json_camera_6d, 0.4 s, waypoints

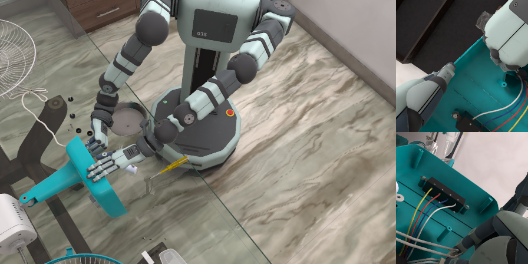R -346 75 1064, -69 71 -12, 64 53 -55, 0, tips 12 32 104, 14 46 105, 5 38 52, -8 37 46. L -249 118 1038, -47 67 57, 70 -10 71, 26, tips 47 -87 62, 22 -122 79, 4 -129 85, -15 -122 81. Camera 1133, 11 -50 -86
{"right": {"position": [-0.346, 0.075, 1.064], "rotation": [0.325, 0.462, 0.825, 0.643, 0.531, -0.551], "gripper": 0.000, "thumb": [0.012, 0.032, 0.104], "index": [0.014, 0.046, 0.105], "middle": [0.005, 0.038, 0.052], "ring": [-0.008, 0.037, 0.046]}, "left": {"position": [-0.249, 0.118, 1.038], "rotation": [-0.535, -0.731, 0.424, 0.699, -0.102, 0.707], "gripper": 0.026, "thumb": [0.047, -0.087, 0.062], "index": [0.022, -0.122, 0.079], "middle": [0.004, -0.129, 0.085], "ring": [-0.015, -0.122, 0.081]}}

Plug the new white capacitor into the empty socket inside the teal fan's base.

{"right": {"position": [-0.349, 0.078, 1.063], "rotation": [0.326, 0.461, 0.825, 0.643, 0.532, -0.551], "gripper": 0.000, "thumb": [0.018, 0.056, 0.093], "index": [0.019, 0.021, 0.092], "middle": [0.005, 0.038, 0.052], "ring": [-0.008, 0.037, 0.046]}, "left": {"position": [-0.248, 0.126, 1.058], "rotation": [-0.534, -0.742, 0.405, 0.720, -0.148, 0.678], "gripper": 0.023, "thumb": [0.047, -0.087, 0.063], "index": [0.021, -0.118, 0.084], "middle": [0.004, -0.127, 0.088], "ring": [-0.014, -0.105, 0.096]}}
